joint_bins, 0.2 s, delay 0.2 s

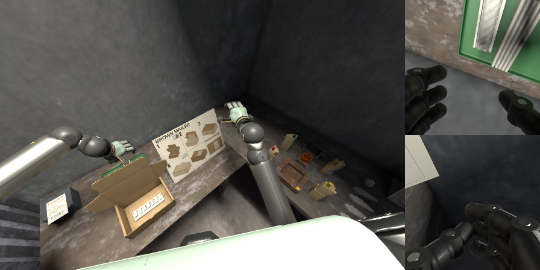R joints 2 11 -6 128 4 -54 9, 637 -236 384, 97 0 -25, 25 0 97, 0, tips 0 -8 145, 23 2 146, 0 6 147, -23 2 146. L joints 52 59 -60 104 -66 -34 67, 590 326 190, 45 0 -89, -56 78 -28, 54, tips 0 37 145, 23 -35 146, 0 -35 146, -23 -35 146. Torso joints 921. Base. Camera 131 -12 795, 65 -11 -75, -17 -99 0

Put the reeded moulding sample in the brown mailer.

128 128 128 128 128 128 128 0 128 128 128 128 128 128 128 128 128 128 128 128 137 118 112 106 117 137 113 109 128 128 128 128 128 128 128 128 128 128 128 128 128 128 128 128
